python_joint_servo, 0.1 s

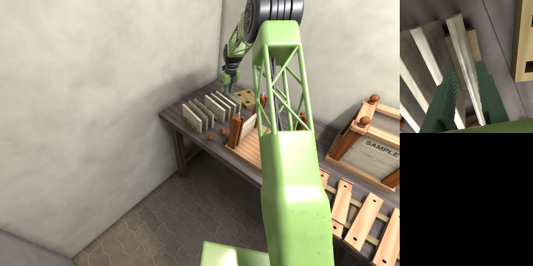R joints -12 50 79 0 52 -32, 983 202 100, 0 0 -100, 69 -72 0, 25. Torso joints 560. Base. Camera 20 208 723, 69 12 -71, 17 -99 0
arm.servo_j([-0.215, 0.867, 1.375, 0.003, 0.900, -0.552])
arm.gripper.move(0.025)
torso.move(0.560)
base.move(0.000, 0.000, 0.000)

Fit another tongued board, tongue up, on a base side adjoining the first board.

arm.servo_j([-0.215, 0.888, 1.391, 0.004, 0.863, -0.552])
